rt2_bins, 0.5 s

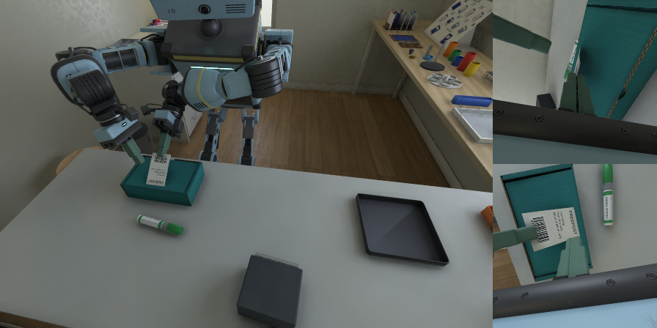R 629 -101 912, 16 30 -94, 99 -1 17, 0. L 564 -69 881, 86 -1 -50, -50 1 -86, 0. Base. Camera 1034 291 1359, -69 -13 -71, -17 99 -2

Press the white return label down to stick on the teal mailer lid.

0 129 148 84 128 128 128 254 120 129 105 128 128 128 254 128 128 128
